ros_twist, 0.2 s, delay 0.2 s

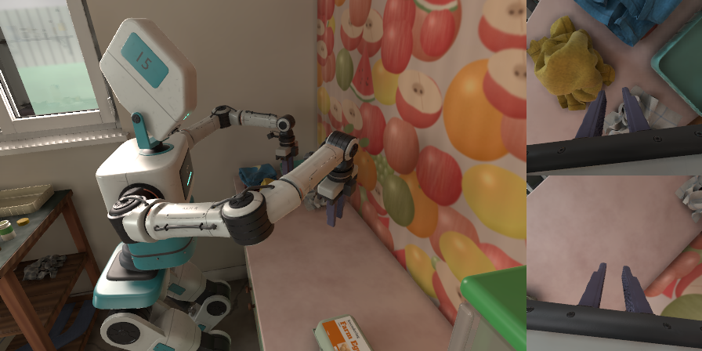R 570 -142 190, 4 26 -96, 73 65 21, 29. L 510 328 95, 0 0 -100, 57 82 0, 30. Base. Camera 324 -884 701, 6 90 -43, 99 -10 -8

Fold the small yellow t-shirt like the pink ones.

right_twist: {linear: {x: 0.000, y: 0.000, z: 0.000}, angular: {x: 0.00, y: 0.00, z: 0.00}}
right_gripper: {position: 0.029}
left_twist: {linear: {x: 0.000, y: 0.000, z: -0.007}, angular: {x: 0.00, y: 0.00, z: -0.02}}
left_gripper: {position: 0.030}
cmd_vel: {linear: {x: 0.000, y: 0.000}, angular: {z: 0.00}}
